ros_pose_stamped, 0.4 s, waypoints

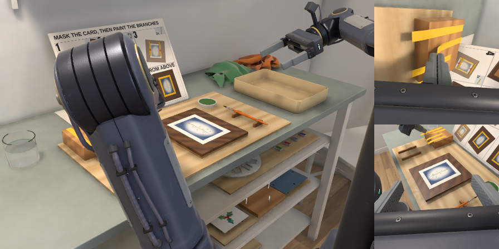R 529 -259 222, 11 91 -41, 99 -12 0, 110. L 527 234 83, 71 25 -65, 62 22 76, 0. Base. Camera -265 373 506, 81 -37 -45, -41 -91 3
right_pose: {position: {x: 0.5292, y: -0.2594, z: 0.2225}, orientation: {x: -0.629, y: -0.555, z: -0.408, w: 0.360}}
right_gripper: {position: 0.1100}
left_pose: {position: {x: 0.5266, y: 0.2339, z: 0.0827}, orientation: {x: 0.526, y: 0.742, z: 0.339, w: 0.239}}
left_gripper: {position: 0.0000}
base: {forward: 0.0000, left: 0.0000, turn_left: 0.000}

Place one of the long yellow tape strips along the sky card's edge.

right_pose: {position: {x: 0.5293, y: -0.2595, z: 0.2224}, orientation: {x: -0.629, y: -0.555, z: -0.408, w: 0.360}}
left_pose: {position: {x: 0.5502, y: 0.2417, z: 0.1462}, orientation: {x: 0.549, y: 0.770, z: 0.265, w: 0.188}}
left_gripper: {position: 0.0004}
